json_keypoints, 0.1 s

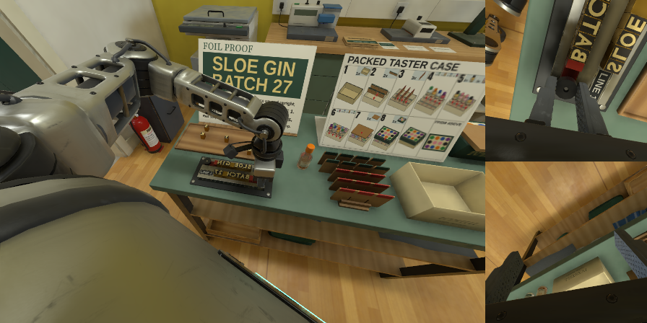R 285 -339 256, 0 0 -100, 0 100 0, 110. L 352 127 43, 0 0 -100, 90 43 0, 24. Base. Head 31 52. Camera 104 39 453, 53 32 -79, 52 -85 0
{"right": {"points": [285.3, -339.2, 376.0, 285.4, -404.2, 256.0, 285.3, -274.2, 256.0]}, "left": {"points": [351.4, 127.1, 163.2, 371.6, 136.4, 43.3, 331.9, 117.6, 43.2]}, "base": [0.0, 0.0, 0.000], "head": [0.550, 0.907]}

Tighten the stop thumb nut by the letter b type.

{"right": {"points": [285.9, -338.9, 375.9, 285.9, -404.0, 255.9, 285.9, -274.0, 255.9]}, "left": {"points": [351.4, 127.1, 161.2, 360.9, 131.2, 41.3, 342.7, 122.8, 41.2]}, "head": [0.549, 0.907]}
